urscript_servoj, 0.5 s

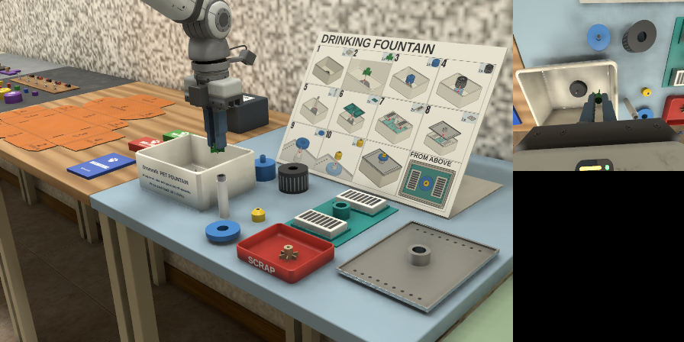R joints -18 41 80 0 59 7, 657 197 108, -1 0 -100, 19 -98 0, 12. Torso joints 497. Camera 150 -690 444, 52 77 -37, 82 -57 -6
servoj([-0.3183, 0.7243, 1.3915, 0.0018, 1.0309, 0.1248])
rq_move(227)
set_torso([0.497])

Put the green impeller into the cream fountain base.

servoj([-0.4101, 0.7662, 1.4226, 0.0074, 0.9577, 0.2132])
rq_move(254)
